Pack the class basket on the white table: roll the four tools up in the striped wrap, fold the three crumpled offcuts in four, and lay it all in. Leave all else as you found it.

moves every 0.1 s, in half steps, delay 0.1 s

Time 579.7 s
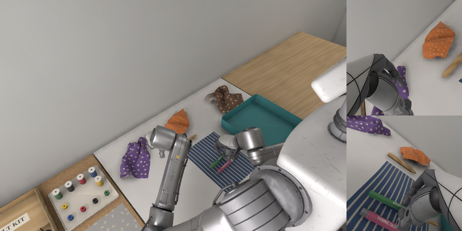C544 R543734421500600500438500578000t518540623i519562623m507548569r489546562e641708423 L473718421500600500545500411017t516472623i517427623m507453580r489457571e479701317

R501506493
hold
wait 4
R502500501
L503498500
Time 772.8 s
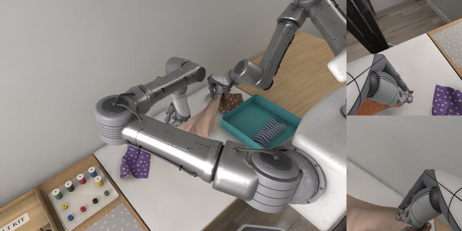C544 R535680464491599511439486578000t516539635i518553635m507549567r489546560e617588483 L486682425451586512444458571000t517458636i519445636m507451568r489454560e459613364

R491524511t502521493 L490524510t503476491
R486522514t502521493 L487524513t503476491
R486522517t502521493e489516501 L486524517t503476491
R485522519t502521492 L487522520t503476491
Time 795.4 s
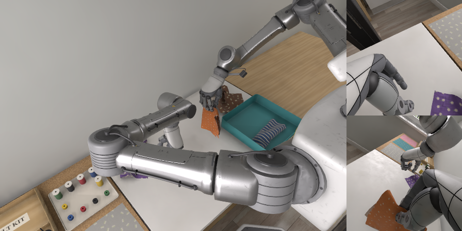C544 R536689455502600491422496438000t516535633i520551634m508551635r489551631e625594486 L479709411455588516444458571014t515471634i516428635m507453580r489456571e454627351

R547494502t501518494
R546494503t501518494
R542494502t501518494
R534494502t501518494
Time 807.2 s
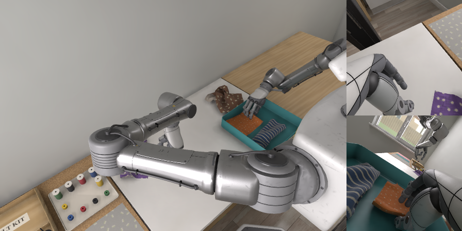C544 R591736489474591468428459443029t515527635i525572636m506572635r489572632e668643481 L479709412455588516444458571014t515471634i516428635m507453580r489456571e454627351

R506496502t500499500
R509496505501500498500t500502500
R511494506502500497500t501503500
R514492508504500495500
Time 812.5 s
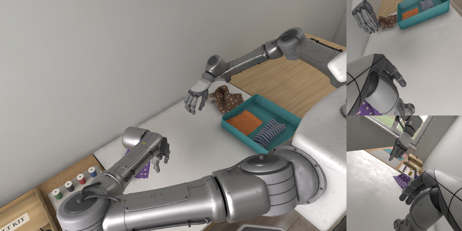C544 R516710475484595473427470438040t514523634i525578636m506579635r489580632e615635486 L478712398501598483457485411024t514477634i517421635m507453581r489456571e451628302

R472504490498500503500 L502506491516466500500
R473504489498502503500 L502506491516466500500
R473506489496502502500 L503506490514466501500
R473506489496500502500 L505506491514466501500
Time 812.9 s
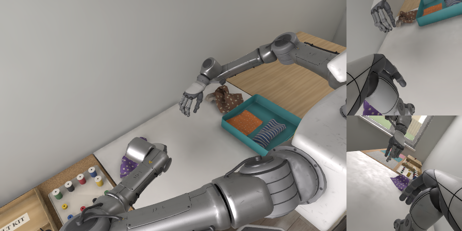C544 R510711472483594470427468440040t514523634i525578636m506579635r489580632e609639483 L478714397504600494481495402024t514477634i517421635m507453581r489456571e454634292

R473506489 L502508491516464502500
R473506489498500503500 L502508491516464502500
R473506489 L503506492514466501500
R473504489496500502500 L503506492514466501500
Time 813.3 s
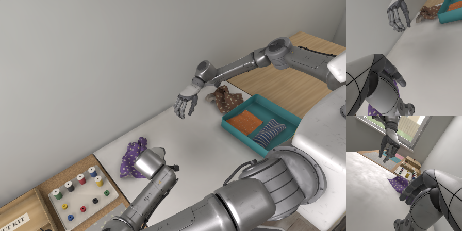C544 R502713470482593468428465440040t514523634i525578636m506579635r489580632e603642480 L478715395503600507510506401024t514477634i517421635m507453581r489456571e460645283

R473504489496500502500 L503508492514466501500
R473506489498502503500 L503508492513466503500e535566475
R473506489498502503500 L503508492513464503500e539568480
R475504490496500502500 L503506492516464502500
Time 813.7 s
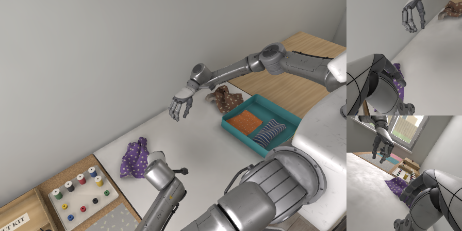C544 R497714468481592466428463442040t514523634i525578636m506579635r489580632e597646476 L478717394500599516531515406024t514477634i517421635m507453581r489456571e467659276

R473504489 L505506494516466502500
R473504489498500503500 L505508494513466503500
R473506489498502503500 L503508492513466503500
R475506490496502502500 L503508492514466501500
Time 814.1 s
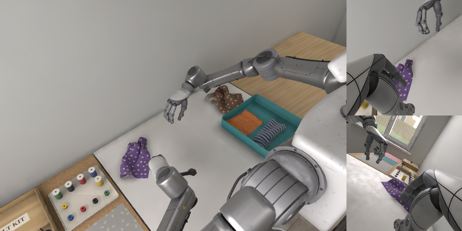C544 R490716466480591463429460442040t514523634i525578636m506579635r489580632e589650471 L478718393494596526554525420024t514477634i517421635m507453581r489456571e479674272

R475506490 L505508494514466501500e554564502
R475506490499500502500 L505508494512468502500
R479504491499500502500 L504506495510472503500
R488500493499500502500 L502502497509480502500
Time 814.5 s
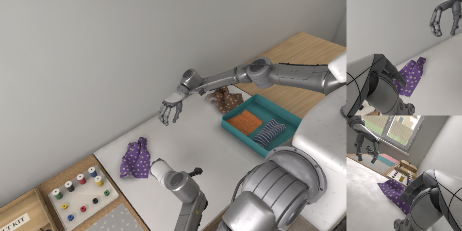C544 R483718464479589461429458444040t514523634i525578636m506579635r489580632e581655463 L478720392485593533572533439024t514477634i517421635m507453581r489456571e490686272

R497498495499500502500 L504500498504488501500
R501498496 L504500501
hold
hold
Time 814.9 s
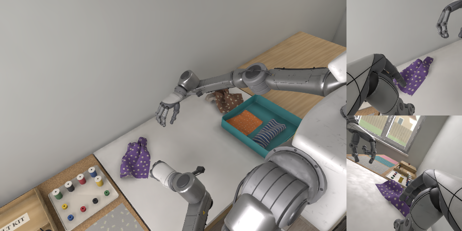C544 R482718463478589460429457444040t514523634i525578636m506579635r489580632e579656460 L478720392483592534575534444024t514477634i517421635m507453581r489456571e493689273

hold
hold
hold
R507496498
R510496497 L504498501
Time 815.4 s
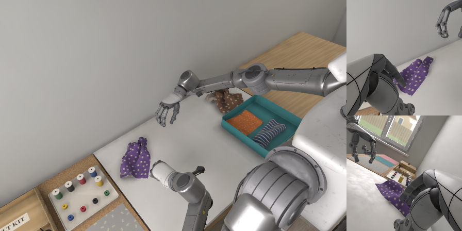C544 R482718463478589460429458444040t514523634i525578636m506579635r489580632e579656461 L478720392483593534575534444024t514477634i517421635m507453581r489456571e493689273

hold
hold
hold
hold
R504496498 L498498499502502501500t501496500i500502500
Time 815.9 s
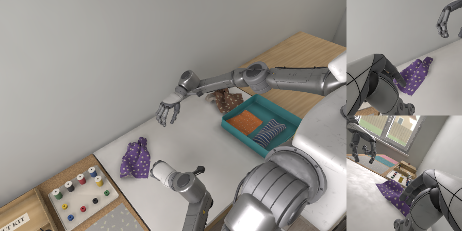C544 R483718463478589460429458444040t514523634i525578636m506579635r489580632e580656462 L478720392483593534575534444024t514477634i517421635m507453581r489456571e493689273

L491500498502504504500i500504500
L477504497503510505500t501496500
R505496497 L465508495505514507500t500499500i499500500
L455510495507518511500t500494499i500505499m500500499r500500499
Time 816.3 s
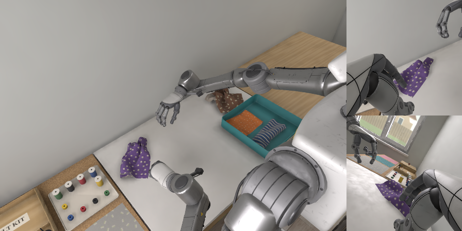C544 R483718463478589460429458444040t514523634i525578636m506579635r489580632e580656462 L474721392482591536571537441018t515473634i517424635m507453581r489456571e491685270

L451512494508520512500t500499500i500501500r500500501
L448510495508520512500t500498500i500502500r500500501e488470480
L447512493507520513500t500493499i501507499m500500498r500500499
L447512493507522513500t500501500i500499500m500500501r500501500
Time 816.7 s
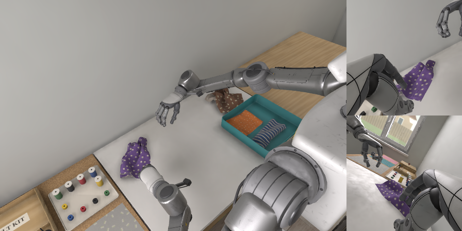C544 R482718463478589460429458444040t514523634i525578636m506579635r489580632e580656461 L463724391481588544559546434015t515471634i517426635m507453580r489456572e490679265

L447512493508522512500t499503500i499499500
L448510495508522512500i499497501r500500501
L448512495508522512500
L453514501508522512500
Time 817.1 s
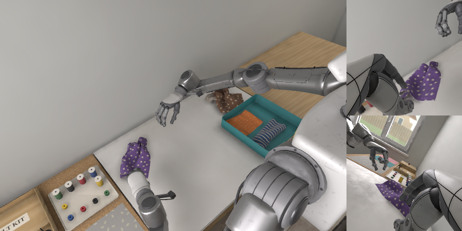C544 R482718463478589460429458444040t514523634i525578636m506579635r489580632e580656462 L451727390481584551543554428016t515472634i516426635m507453580r489457571e494683264

L458516508508522512500
L469516519510522510500
L480518532510522510500
L490518538511522509500
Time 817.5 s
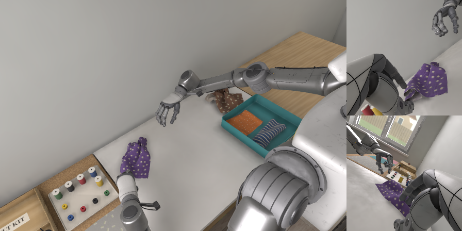C544 R482718463478589460429458444040t514523634i525578636m506579635r489580632e580656462 L442731394484578560524563426017t515472634i516426636m507453580r489456572e501695274

L494514536509520507500
L497508526506514505500
L499504514503506502500
L501500506502502501500
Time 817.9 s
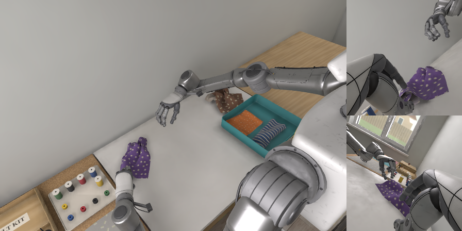C544 R482718463478589460429458444040t514523634i525578636m506579635r489580632e580656462 L441734400488574566514567427017t515472634i516426636m507453580r489456572e501699283

hold
hold
hold
L503498500500502500500
L503498500499504502500
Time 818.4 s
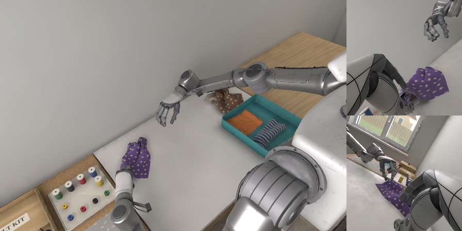C544 R482718463478589460429458444040t514523634i525578636m506579635r489580632e580656462 L441734401488574566513567427017t515472634i516426636m507453580r489456572e501699283

L503498500497510500500
L503498502497518500500
L503498505497524500500
L503498505494526501500
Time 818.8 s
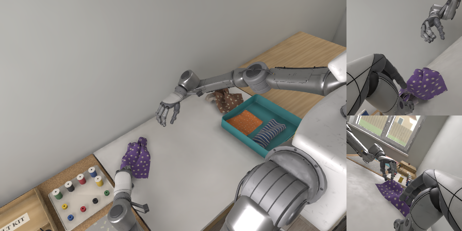C544 R483718463478589460429458444040t514523634i525578636m506579635r489580632e580656462 L441734401494575566506566425017t515472634i516426636m507453580r489456572e495696285

L505498504494526501500
L503498502496526499500e461482530
L503498502496526499500
L503498505494528501500
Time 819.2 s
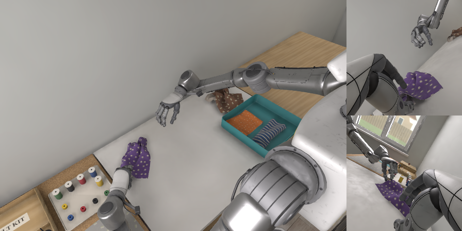C544 R482718463478589460429458444040t514523634i525578636m506579635r489580632e580656462 L442734402508577563490563423017t515472634i516426636m507453580r489456572e487692289

L503498505494526501500
L501498506496524502500
L504498508497520500500
L505498509497514500500
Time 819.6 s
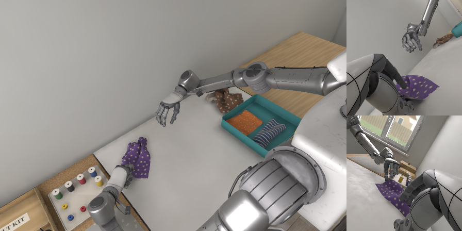C544 R482718463478589460429458444040t514523634i525578636m506579635r489580632e580656462 L443735403517579559477561424017t515472634i516426636m507453580r489456572e480688296

L506498512497508500500
L506498515
L508498516
L505498517
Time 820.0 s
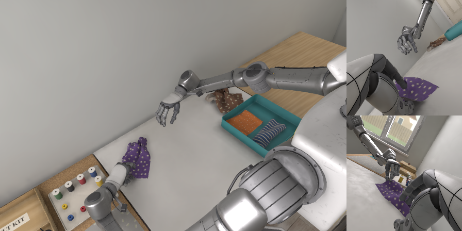C544 R482718463478589460429458444040t514523634i525578636m506579635r489580632e580656462 L443735406520580557473560425017t515472634i516426636m507453580r489456572e478687299

L506500515
L506500512
L504498508
hold
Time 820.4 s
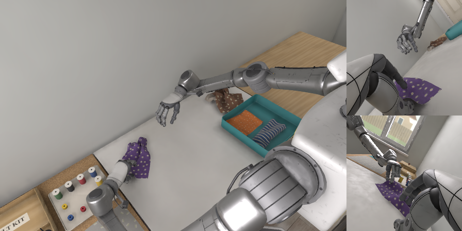C544 R482718464478589460429458444040t514523634i525578636m506579635r489580632e580656462 L444735409520580557473560425017t515472634i516426636m507453580r489456572e478688301

hold
hold
L504498501
L507498501503496500500
L512498502503490500500
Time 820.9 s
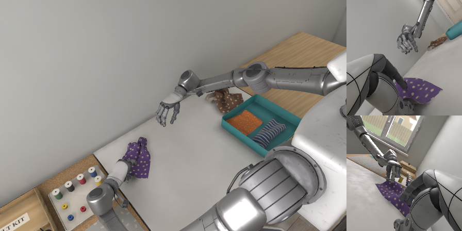C544 R482718464478589460429458444040t514523634i525578636m506579635r489580632e580656462 L444735409520579558474561425017t515472634i516426636m507453580r489456572e479688301

L514498501503484500500
L519496502504482498500
L520498501506480499500
L522498502506478499500
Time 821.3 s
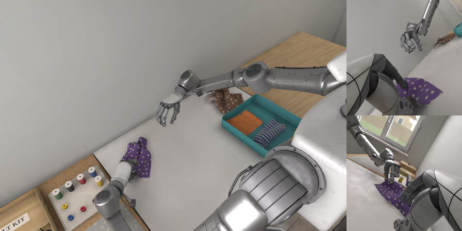C544 R482718463478589460429458444040t514523634i525578636m506579635r489580632e580656462 L447735410511577562486563424017t515472634i516426636m507453580r489456572e484692295

L520498501506476499500
L520498501504476501500
L520498501504478501500
L520498501503478500500
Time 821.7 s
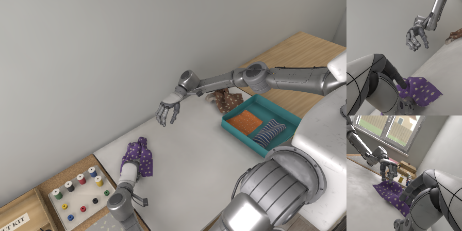C544 R482718463478589460429458444040t514523634i525578636m506579635r489580632e580656462 L451735410501576565499565424017t515472634i516426636m507453580r489456572e493697290

L518498499503476500500
L518498499502476501500
L520498501502478501500
L517498501502480501500
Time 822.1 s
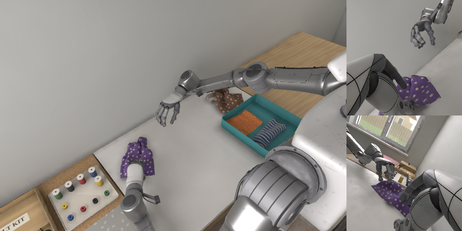C544 R483718463478589460429458444040t514523634i525578636m506579635r489580632e580656462 L454735410490575565512566426017t515472634i516426636m507453580r489456572e502701286

L516500500503482500500
L510498500502488501500
L507498501502494501500
hold
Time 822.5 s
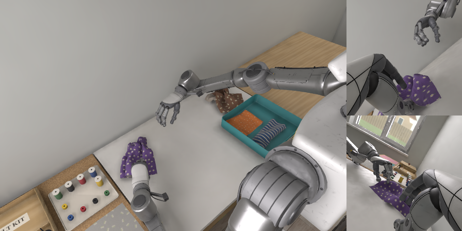C544 R483718463478589460429458444040t514523634i525578636m506579635r489580632e580656462 L455735410485574565517567428017t515472634i516426636m507453580r489456572e507704286

hold
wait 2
L502496501
L499496504
L497496508
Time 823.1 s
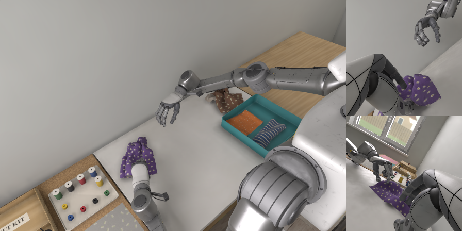C544 R482718463478589460429458444040t514523634i525578636m506579635r489580632e580656462 L454735411485574565517567428017t515472634i516426636m507453580r489456572e507704286

L497498510
L494498511
L494496511
L495494509
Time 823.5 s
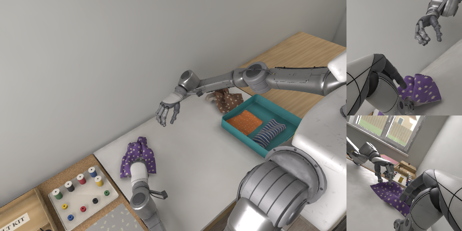C544 R482718463478589460429458444040t514523634i525578636m506579635r489580632e580656462 L453735413485574565517567428017t515472634i516426636m507453580r489456572e506704288

L498496506
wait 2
Lt500499500i500502500
Lt501495500i500506500
hold
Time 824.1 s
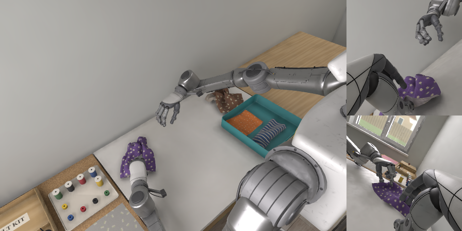C544 R482718463478589460429458444040t514523634i525578636m506579635r489580632e580656462 L452735414485574565517567428015t515471634i516428636m507453580r489456572e505704289

Li500506500
Lt501497500i501506500
Lt501497500i501506500
Li501506500
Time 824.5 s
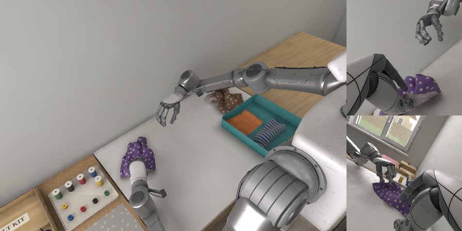C544 R482718463478589460429458444040t514523634i525578636m506579635r489580632e580656462 L452735414485574565517567428007t516467634i517435636m507453580r489456572e505704289

Lt500497500i500506500
Lt500497501i500506500
Lt501497500i501506499
Lt501496500i501507499
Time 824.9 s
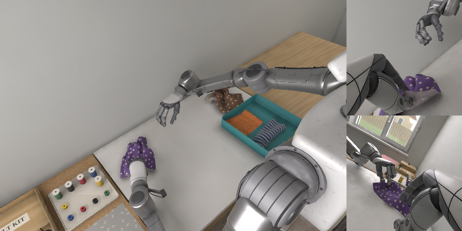C544 R482718463478589460429458444040t514523634i525578636m506579635r489580632e580656462 L452735414485574565517567428000t516463635i518443636m507453580r489456572e505704289

Lt501494500
hold
Lt501494500i501503499
Lt501493500
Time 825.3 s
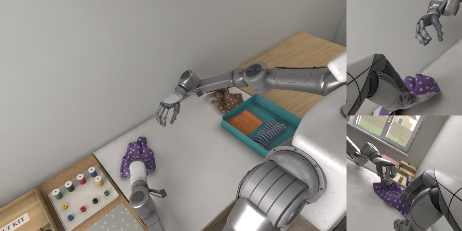C544 R482718463478589460429458444040t514523634i525578636m506579635r489580632e580656462 L452735414485574565517567428000t517460635i518444636m507453580r489456572e505704289

Lt501492499
Lt501493498i500504499
Lt501487495i501512496m500500497r500500498
Lt502481493i502519493r500500497
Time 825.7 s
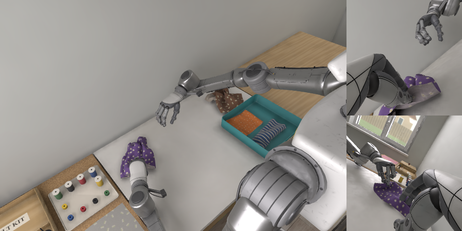C544 R482718463478589460429458444040t514523634i525578636m506579635r489580632e580656462 L452735414485574565517567428000t517458636i518443636m507453580r489456572e505704289

Lt503478492i504520492m500500496r500500497
Lt503478492m500500497r500500497
Lt503478492m500500497r500500497
Lt503478492m500500497r500500497
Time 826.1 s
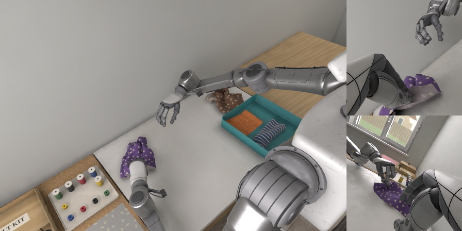C544 R482718463478589460429458444040t514523634i525578636m506579635r489580632e580656462 L452735414485574565517567428000t517459636i518444636m507453576r489456568e505704289

Lt503478492m500500497r500500497
Lt503478492m500500497r500499497
Lt503478492m500500497r500499497
Rt499496501i499505501m500495498r500499499 Lt503478492m500500497r500499497
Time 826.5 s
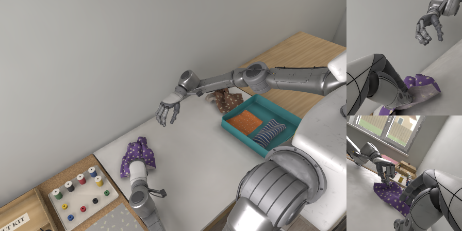C544 R482718463478589460429458444040t514523634i525578636m506579635r489580632e580656462 L452735414485574565517567428000t517459636i518444636m507453572r489456564e505704289

Rt497487502i497516502m499482487r499486493 Lt503478492m500500497
Rt496476501i495523501m500469465r499467473 Lt503478492m500499497r500499498
Rt496474499i494527498m500475455r500465452 Lt503478492
Rt497480497i495519496m501487461r500480454 Lt503478492r500498499
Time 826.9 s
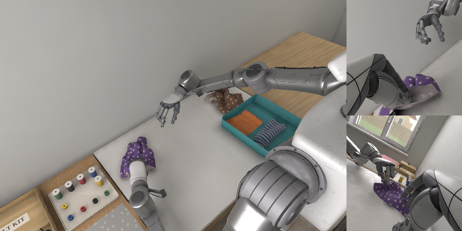C544 R482718463478589460429458444059t510501636i520602637m506549602r488547604e580656462 L452735414485574565517567428000t517459636i518444636m507452568r489454561e505704289

Rm501497483r500495470 Lt503478492
Rm501499493r501502487 Lt503478492
Rm500500497r501500494 Lt503478492
Rt500503501i499501500r501501496 Lt503478492
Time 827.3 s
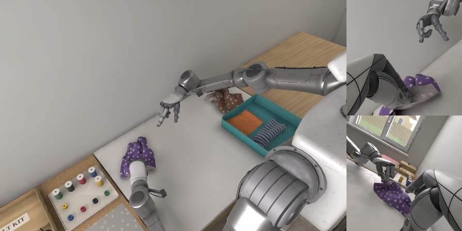C544 R482718463478589460429458444070t509491633i517608636m507546583r489543574e580656462 L452735414485574565517567428000t517459636i518444636m507452568r489453560e505704289

R508496496500502500500t501507501i499498500 L503496500t503478492
R511496493497504500500t502510501i500494500r500500499 L506496499t503478492
R516494487493510499500t502511500i500491500 L507494498t503478492
R521492481491516498500t501509499i500490499 L510492497501500498500t503478492
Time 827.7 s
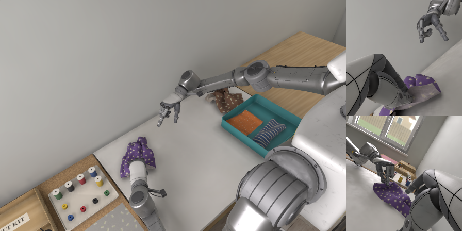C544 R483718463478589459428457446060t510499634i516603636m506547581r489544571e585654466 L453735414485574565517567428000t517459636i518444636m507452568r489453560e505704289

R526488474490518500500t502509500i500490500 L511488496t503478492
R528488471487520500500t502509500i500490500 L511488496501500498500t503478492
R528488471486522499500t502510500i500489500 L511488496t503478492
R527486473486522499500t502510500i500489500 L511488496500500497500t503478492
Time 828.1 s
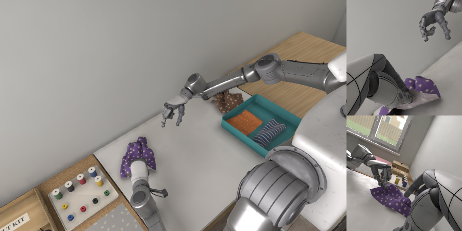C544 R488716457473586456420454460042t512510634i516590636m506547581r489543571e599653475 L454733413486574566518567428000t517459636i518444636m507452568r489453560e505703287

R527488473486522499500t502510500i500490500 L511488496t503478492
R525488471486522499500t501508500i500495500 L512490494t503478492
R526488470486522499500t499498500 L512488494501502498500t503478492
R528488471487522497500t500505499i501490498m500501498r500500499 L512488494t503478492
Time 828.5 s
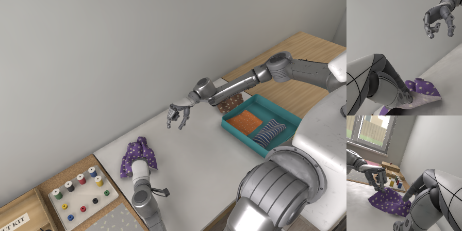C544 R492713451467582453415453479026t514522634i517580636m506546580r489543571e612656478 L457731412487574566519567428000t517459636i518444636m507452568r489453560e504701284

R528490471488522498500t500499500i500498500m500501500r500500501 L511490496501500498500t503478492
R525490471487522500500t500503500 L512490497500500497500t503478492
R522490469486522502500t500506499i500496499m501500500r500500499 L514486496t503478492
R519490466485520503500t500501500i499501500m500500501r500500499 L518486494500502497500t503478492
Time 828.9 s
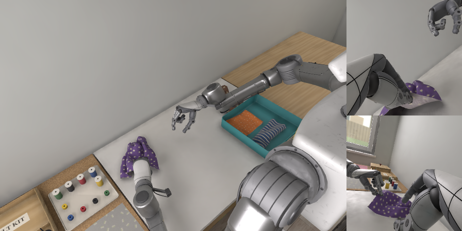C544 R497711445460578451412453498025t514522634i517578635m506547580r489543572e623663478 L459729411488574566520567428000t517459636i518444636m507452568r489453560e503700282

R516492464487520507500r500500499 L521484493501502496500t503478492
R513494464487520507500r500500501 L523482493501502496500t503478492
R510496462487520510500 L525482491501502496500t503478492
R508496461486520512500 L525482491501502496500t503478492
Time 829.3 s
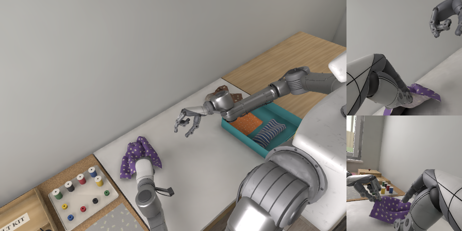C544 R499709438449571451415450515024t514523634i516578635m506547581r489543571e632677470 L463726410491574566521566428000t517459636i518444636m507452568r489453560e501697278

R510496462486520512500 L525482494501502496500t503478492
R510494462487520510500 L525482494499502494500t503478492
R508496461487520510500 L525482491499502494500t503478492
R507496462487520510500 L525480491501502496500t503478492
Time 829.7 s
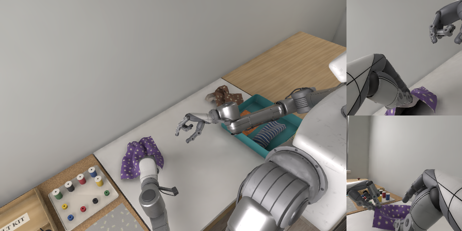C544 R500708430437562452422446533024t514523634i516578635m506547581r489543571e638694454 L468722409495575566522566428000t517459636i518444636m507452568r489453560e499694275

R509496463487520510500 L526480493501502496500t503478492
R510496462487520510500 L525482494t503478492
R509496463487518510500 L523484493500502497500t503478492
R506496469488516508500 L519486495498502496500t503478492
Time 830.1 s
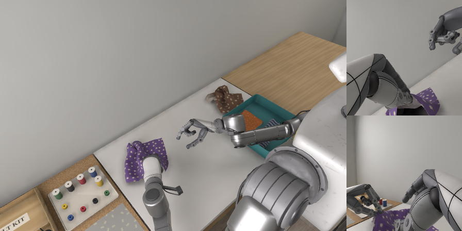C544 R501707423427553457432445548024t514523634i516578635m506547581r489543571e642708433 L473719407498575567523565428000t517459636i518444636m507452568r489453560e497691272

R506496479492510507500 L515490497500502497500t503478492
R503496490496506505500 L508494499t503478492
R504498495 L506496499t503478492
Lt503478492
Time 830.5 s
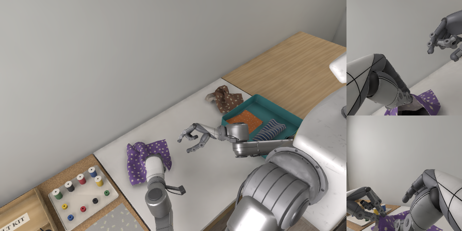C544 R502706419422548459438445556024t514523634i516578635m506547581r489543571e642713422 L475717406500575566524565427000t517459636i518444636m507452568r489453560e496690271

R503498500500500500500 L503498500t503478492
Lt503478492
Lt503478492
L502498501498500499500t503478492
L499500504496498499500t503478492
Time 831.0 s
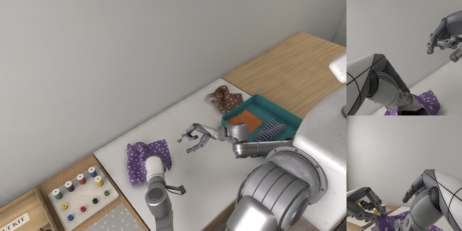C544 R502706419422548459438445556024t514523634i516578635m506547581r489543571e642713422 L475717407500575566524564427000t517459636i518444636m507452568r489453560e496689271

L495502509492498501500t503478492
L492504514488498503500t503478492
L486506517485498503500t503478492e416438528
L485508519482498504500t503478492e412430537
